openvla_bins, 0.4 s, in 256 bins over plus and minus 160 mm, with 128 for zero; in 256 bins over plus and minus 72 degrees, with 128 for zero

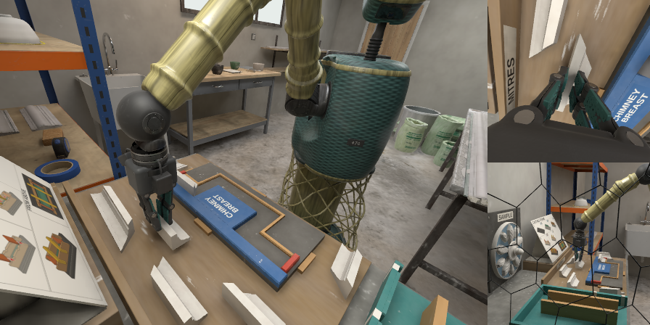R -191 120 499, -8 87 49, 70 -30 65, 14. Camera 447, 8 -87 -49

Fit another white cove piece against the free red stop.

198 104 103 128 128 128 0
